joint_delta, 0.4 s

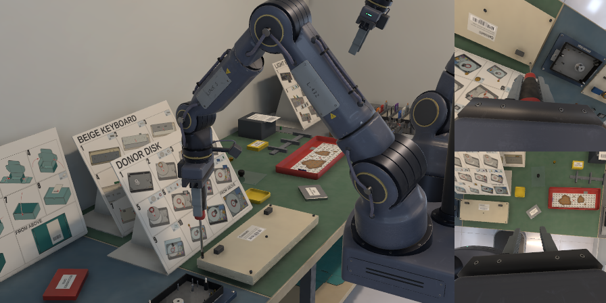R joints 23 -23 11 105 -7 72 -24, 326 -326 463, 39 5 -92, 15 -99 1, 38. L joints -14 38 -17 97 -13 46 -152, 489 209 167, 0 0 -100, -33 95 0, 29. Torso joints 589. Base. Camera -235 1229 754, 50 -80 -34, -85 -53 -2

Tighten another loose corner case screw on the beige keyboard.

R500499500500500500500500 L469501459499535503658471 B500500500
